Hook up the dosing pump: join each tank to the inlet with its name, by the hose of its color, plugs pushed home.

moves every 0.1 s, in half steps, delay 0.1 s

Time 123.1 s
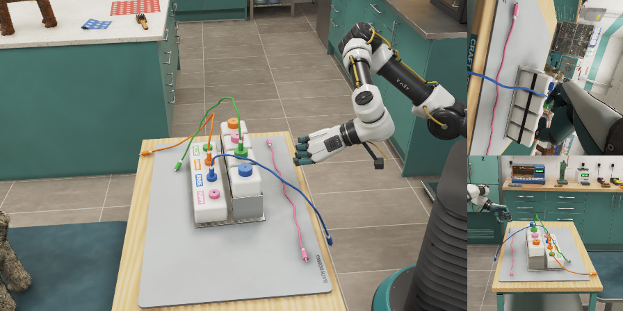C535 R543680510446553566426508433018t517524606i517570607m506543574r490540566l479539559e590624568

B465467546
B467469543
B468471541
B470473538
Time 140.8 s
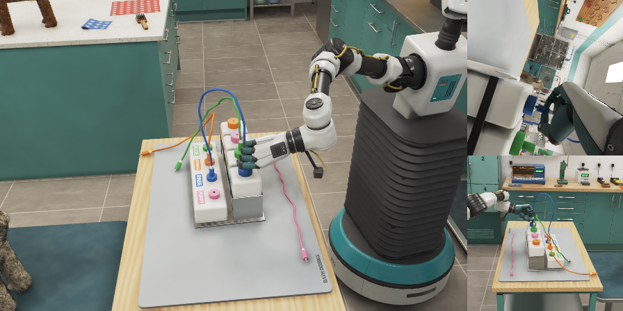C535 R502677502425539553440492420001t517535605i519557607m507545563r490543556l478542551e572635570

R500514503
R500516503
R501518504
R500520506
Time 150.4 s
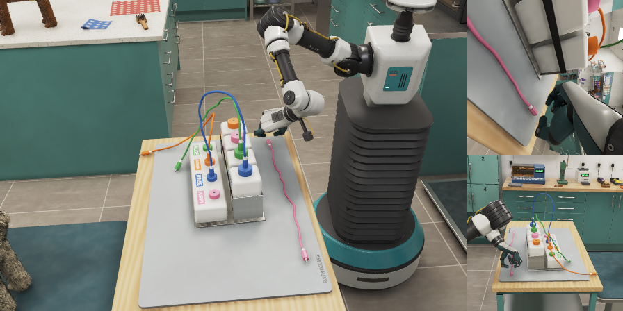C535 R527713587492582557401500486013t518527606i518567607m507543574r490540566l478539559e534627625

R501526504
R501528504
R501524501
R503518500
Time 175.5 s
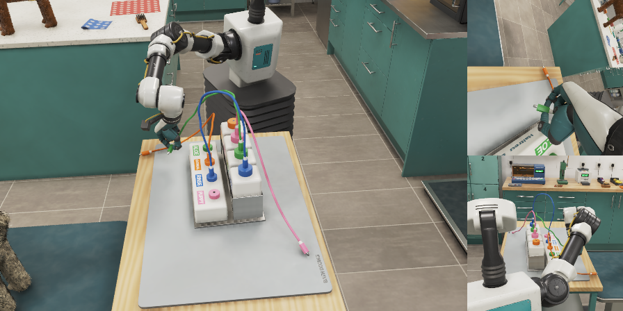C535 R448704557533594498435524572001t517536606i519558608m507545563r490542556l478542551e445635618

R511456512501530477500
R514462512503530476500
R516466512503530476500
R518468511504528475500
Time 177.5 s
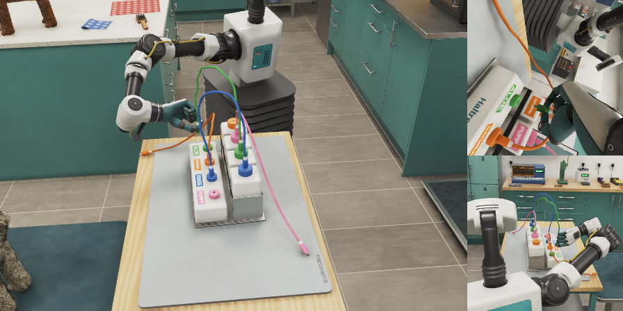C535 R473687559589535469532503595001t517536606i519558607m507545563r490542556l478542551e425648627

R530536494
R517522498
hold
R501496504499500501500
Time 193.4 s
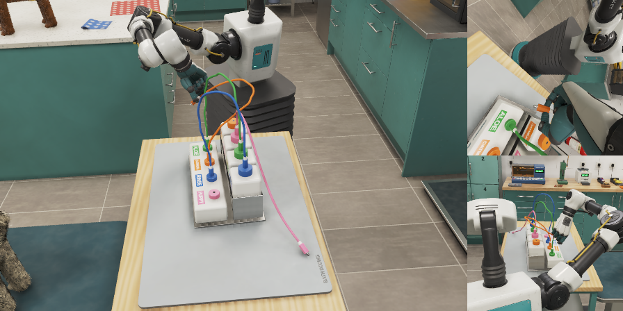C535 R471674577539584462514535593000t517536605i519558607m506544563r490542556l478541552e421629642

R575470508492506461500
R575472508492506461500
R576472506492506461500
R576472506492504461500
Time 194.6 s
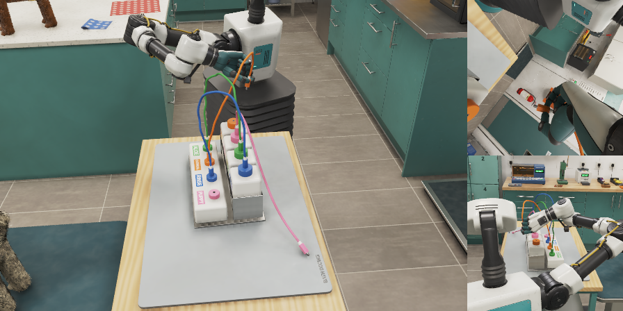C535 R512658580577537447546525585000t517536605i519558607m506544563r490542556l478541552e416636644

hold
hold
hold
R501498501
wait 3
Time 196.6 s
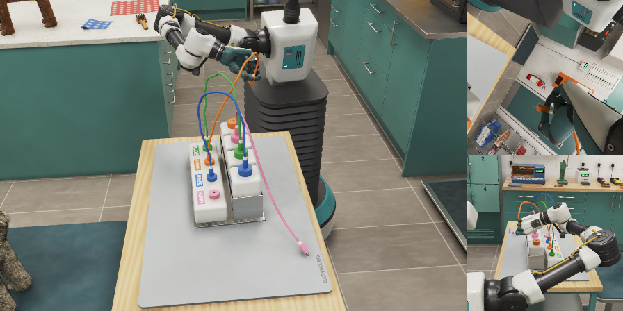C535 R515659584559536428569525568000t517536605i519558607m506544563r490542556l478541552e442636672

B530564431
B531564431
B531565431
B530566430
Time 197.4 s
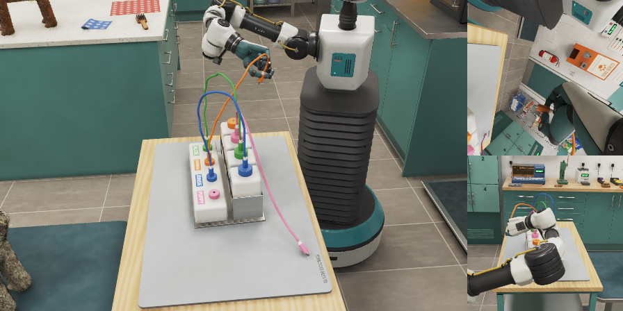C535 R522658587525536410590525535000t517536605i519558607m506544563r490542556l478541552e489636698

B524553444
B522549448
B519543455
B516537461
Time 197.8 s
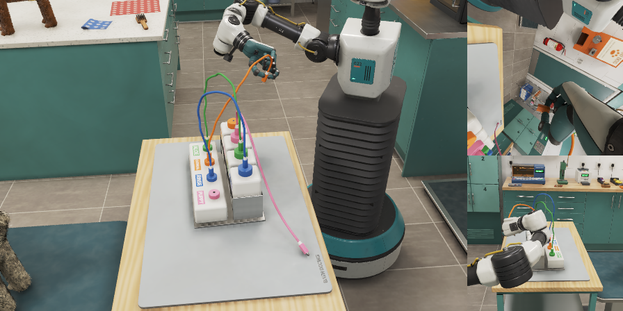C535 R524659587509536407595525519000t517536605i519558607m506544563r490542556l478541552e511637702

B513531467
B511525473
B508519480
B505512487
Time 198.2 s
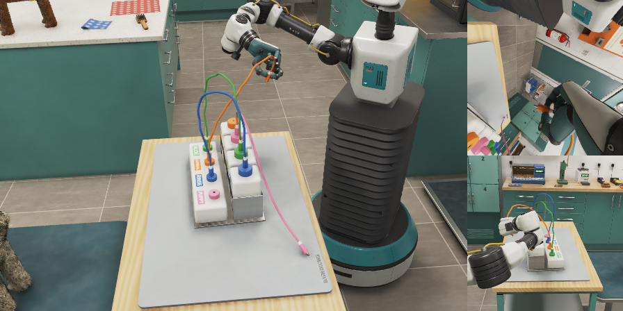C535 R526659587500536407596525509000t517536605i519558607m506544563r490542556l478541552e525637703

B502505494
hold
hold
hold
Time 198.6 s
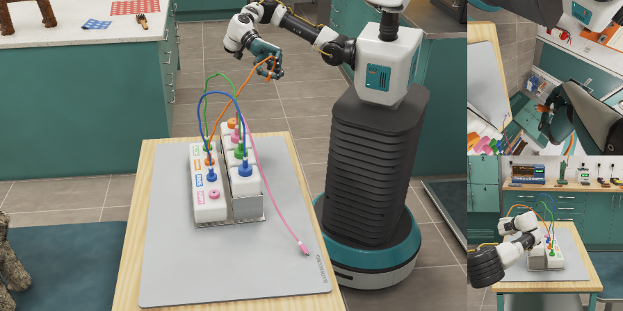C535 R526659588497536407597525507000t517536605i519558607m506544563r490542556l478541552e528637703

hold
hold
R503496500
hold
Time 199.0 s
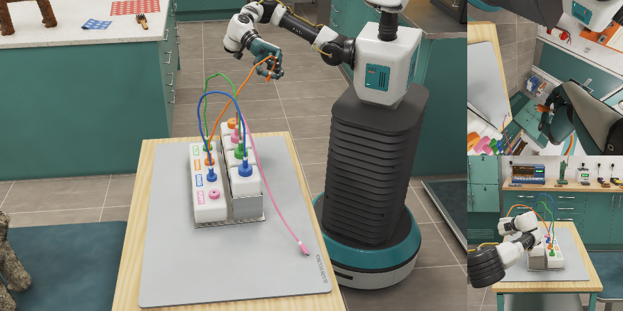C535 R526659587497536407597525507000t517536605i519558607m506544563r490542556l478541552e528636703

R500496500
R490496492499506496500
R477494480496512490500
R460494471494518484500
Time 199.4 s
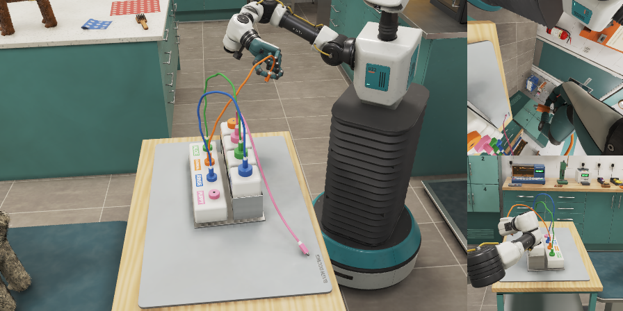C535 R525658587496536407597524506000t517536605i519558607m506544563r490542556l478541552e528636703

R451494464491524481500
R444498459491526478500
R444500456490526480500
R444504456491526481500
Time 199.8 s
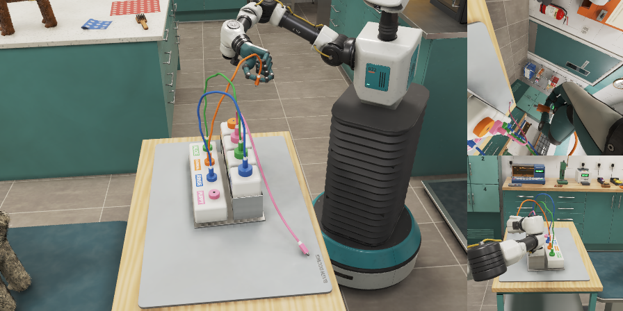C535 R515658580487533406599511490000t517536605i519558607m506544563r490542556l478541552e527634698

R448510455492524483500
R454518455492522485500
R460528456494518487500
R465538456495514491500
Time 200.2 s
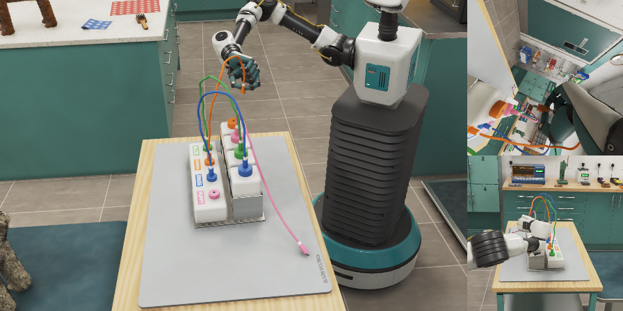C535 R503661570475530408596497473000t517536605i519558607m506544563r490542556l478541552e527629689

R472544455497510494500
R483542461499506499500
R493534471
R498518486
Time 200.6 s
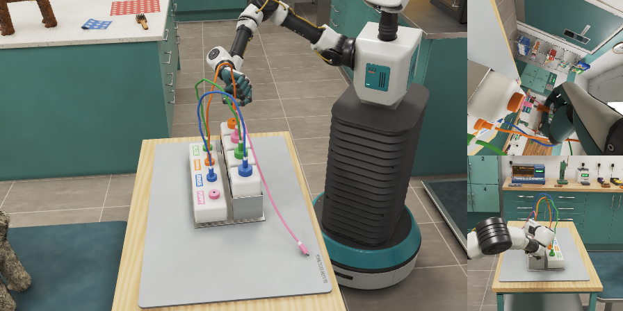C535 R496670561471530409594491467000t517536605i519558607m506544563r490542556l478541552e527626675

hold
R504496502
hold
hold
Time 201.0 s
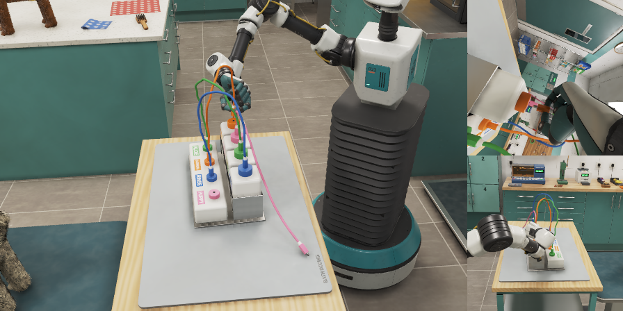C535 R496673559470529409594491466000t517536605i519558607m506544563r490542556l478541552e527626671

hold
R501502501502500496500
R501506501506500492500
R503508503506500492500
R504508502503500494500
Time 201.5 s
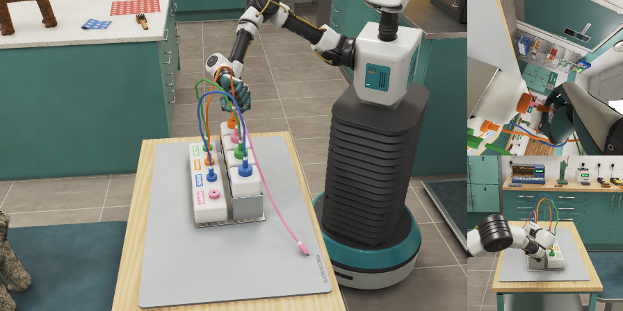C535 R495674559471532410593489466000t517536605i519558607m506544563r490542556l478541552e526626671

R504508502
R503506500
R503506500
R503506500
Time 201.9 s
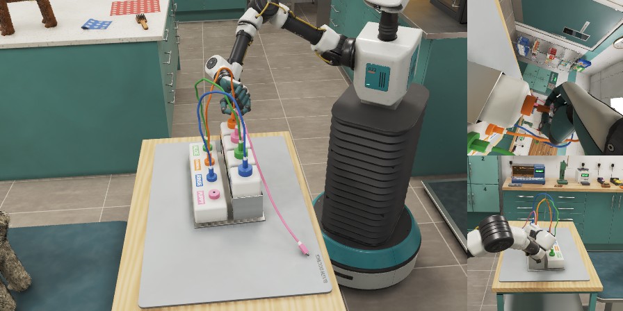C535 R496676559472534410593487466000t516536605i519558607m506544563r490542556l478541552e526627670

R503506500
hold
hold
hold
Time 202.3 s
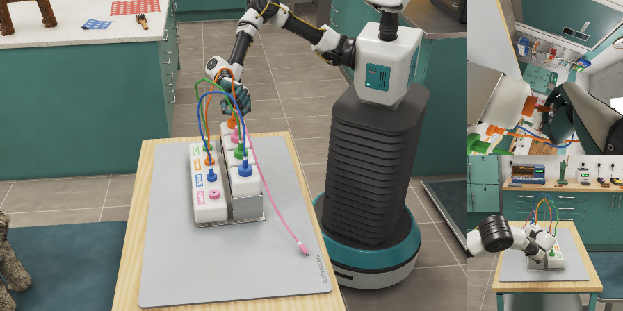C535 R496677559472534410593487466000t515536604i519558607m506544563r490542556l478541552e526627670

hold
R499506501
R499508501
R499510501
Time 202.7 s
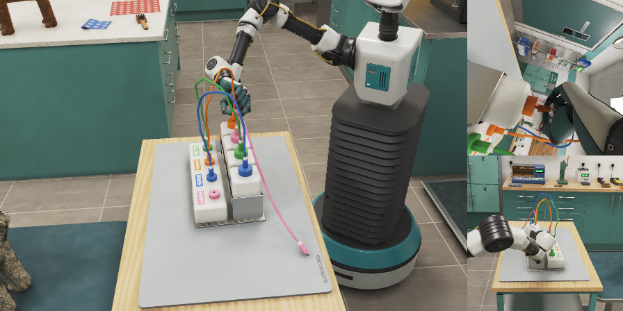C535 R496677559472534410593487466000t515537604i518558607m506544563r490542556l478541552e526627670

R499512501
hold
hold
hold
R497510500500486500500
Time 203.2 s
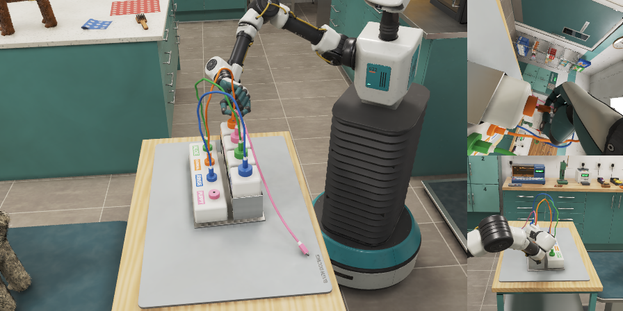C535 R496677559472534410593487466000t515537604i518558607m506544563r490542556l478541552e526627669

R497510500500474500500
R497512500501466501500
R499510501501470501500
R500510500501492501500i506474481m500501500l500501499
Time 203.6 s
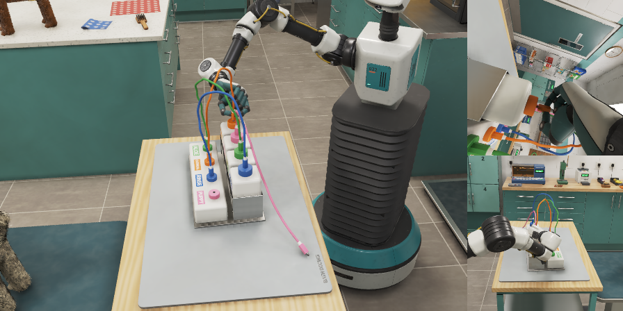C535 R496677559485534407597487480000t515537604i518559608m506544563r490542556l478541552e524630663

R501510501500516500500
R501510501500530500500
R501510501501534501500
R503510500501536501500
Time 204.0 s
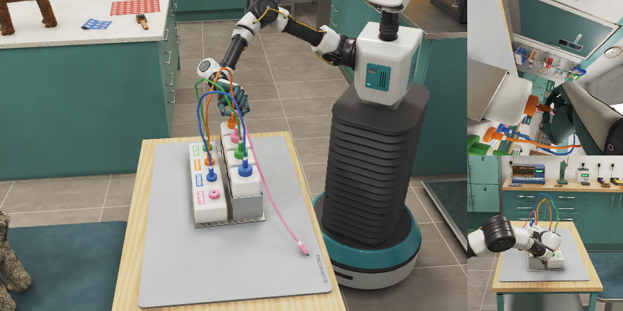C535 R495678559481534408596486475000t515538603i518559608m506545563r490543556l478542551e525629665

R503508500501536501500
R503508500501534501500
R503508500501530501500
R501508501501508501500
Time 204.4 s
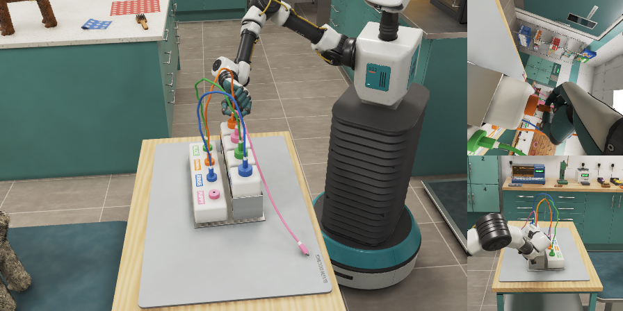C535 R495678559459534415587487452000t515538603i518559608m506545563r490543556l478542551e528624672

R501508501500484500500
R499508501500470500500
R500508503501468501500
R501510504501478501500
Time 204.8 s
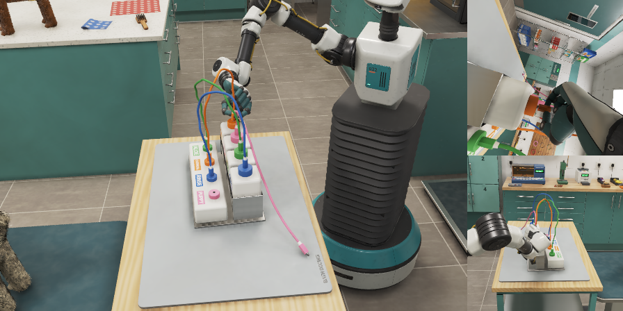C535 R495678559463534413589487457000t515538603i518559608m506545563r490543556l478542551e527625671

hold
hold
R501508501
hold
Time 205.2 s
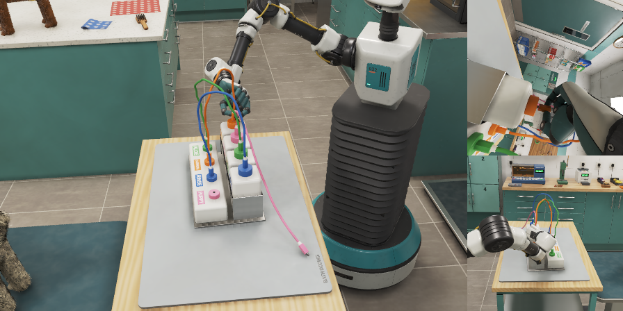C535 R495678559472534410593487466000t515538603i518559609m506545563r490543556l478542551e525627669

hold
R500510500500486500500
R499510501500472500500
R499512501501466501500
R501514501501470501500
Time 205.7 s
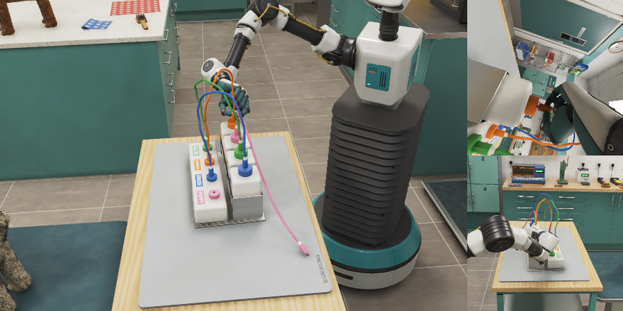C535 R495678559480534408596486474000t515538603i518559609m506545563r490543556l478542551e525629665

R501514501501492501500
R501514501500516500500
R503514503500530500500
R503514503500534500500
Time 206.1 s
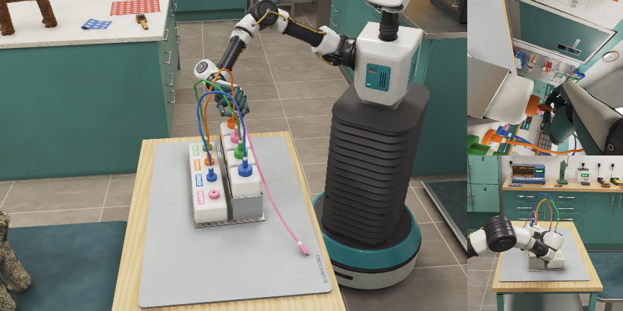C535 R495678558486534407597487481000t514539602i518559609m506545563r490543556l478542551e524630663

R504514502501534501500
R504514502501536501500
R506514500501534501500
R506514500503530500500
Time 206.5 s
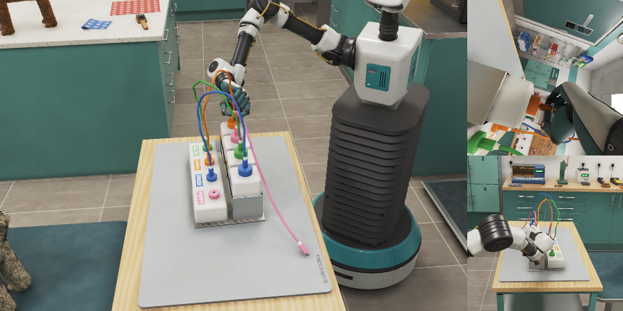C535 R494679559464533413590487458000t513540601i518559609m506545563r490543556l478542551e526626670

R504514502503508500500
R504514502501484501500
R503514503500470500500
R503514503501468499500
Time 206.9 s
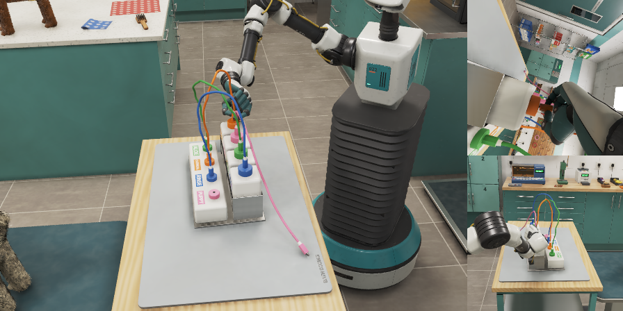C535 R494679559458533415587487452000t513540601i518559609m506545563r490543557l478542551e527624671

R504516504503478500500
Rt508519490i507473478
hold
hold
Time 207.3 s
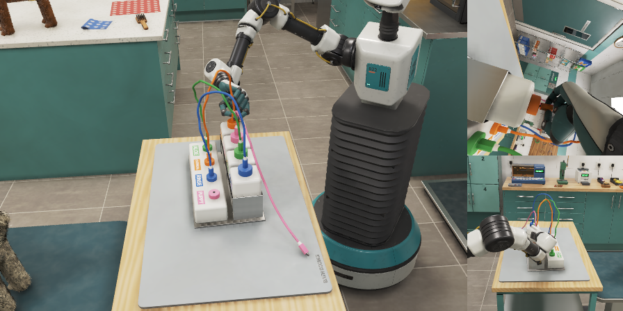C535 R494679558471534410593487465000t513541601i518559610m506545563r490543557l478542551e525628668

R506510503
R506506503i507473478
R506504503t506512495i505479484m500500502r500499501l500499501
R506502503t505499502i502494494m500499507r500498504l501498505
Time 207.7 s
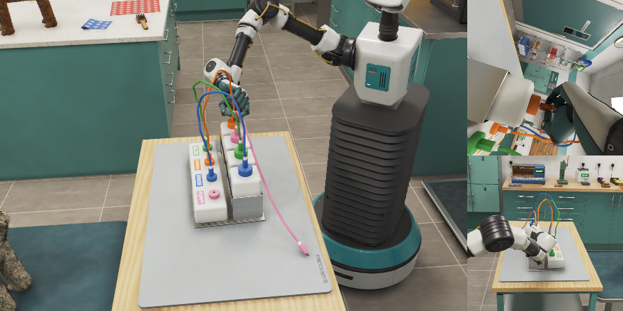C535 R494679558471534410593487465000t514540601i518559610m506545563r490543557l478542551e525628668

R506500503t504490506i500505498m500499507r500498508l500499506
Rt503489505i499506498m500499509r500499507l501499507
Rt502490503i499506498m500500508r500500505
Rt500495501i499504499m500499506
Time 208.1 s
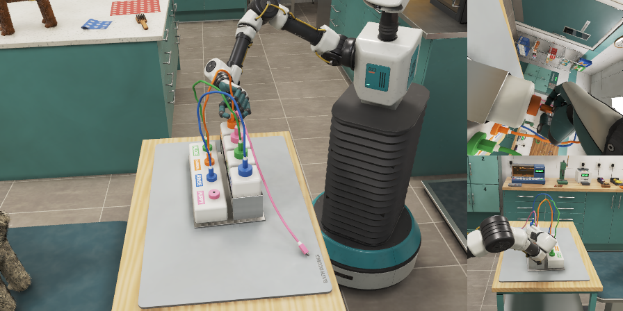C535 R495679559472534411593487465009t517530606i518564608m506544571r490540564l479540558e525628669

Rt500499500i500501500m500500505
Rt500501500i500499501
hold
Rm500501502
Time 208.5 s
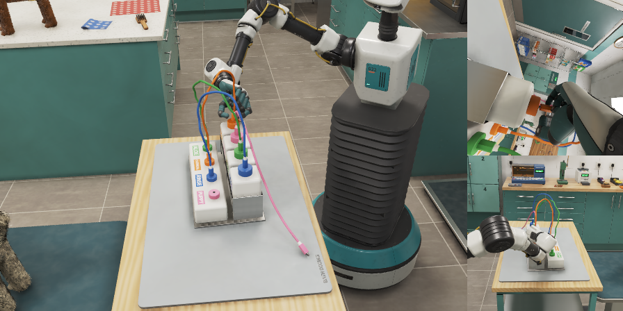C535 R495679559472534410593487466012t518528607i517566608m506543576r490541566l479540559e525627669

R503498500m500501500
Rm500500498
hold
Rm500500498
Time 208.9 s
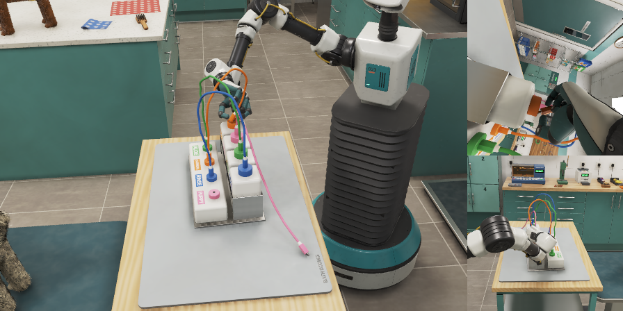C535 R495679559472534410593487466011t518528607i517566608m506544576r490541566l479540559e525628669

Rm500500499
hold
hold
hold
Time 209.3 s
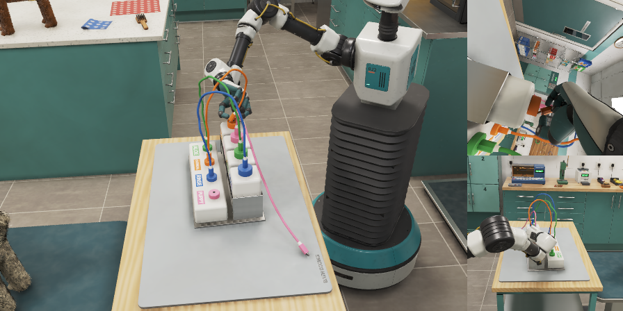C535 R495679559472534410593487466011t518528607i517566608m506544574r490541566l479540559e525628669

hold
R504496502501496507500
R506494503504494516500
R506492503505492523500
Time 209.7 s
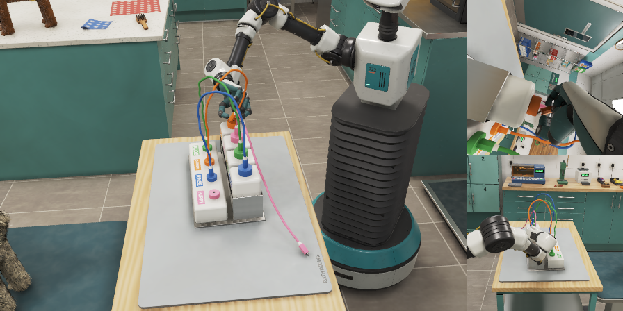C535 R495679559472534410594491467011t518528607i517566608m506544574r490541566l479540559e525628669

R506492500506490527500
R504494499507488529500
R506494497507488529500
R506494497507490529500
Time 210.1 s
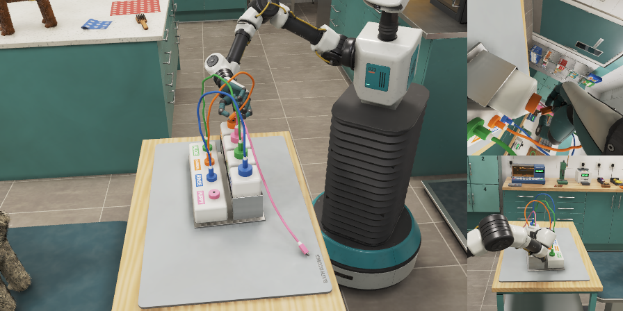C535 R495678559472532409596510474011t518528607i517566608m506544574r490541566l479540559e526626669

R506492497507490529500
R504492499506488527500
R504494499506488527500
R506494497507490529500
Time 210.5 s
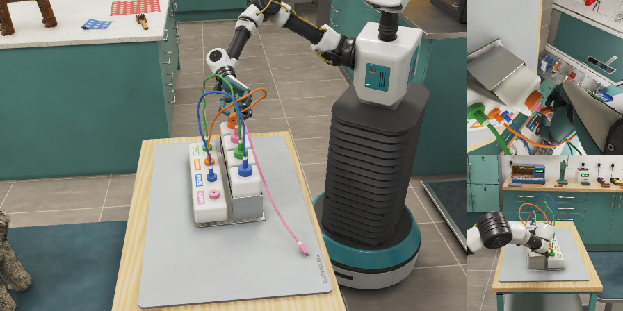C535 R496677558473530409594530482011t518528607i517566608m506544574r490541566l479540559e527624668

R506492497509490527500
R504494499506492522500i500499499
R503496497504494516500
R503498497502496509500
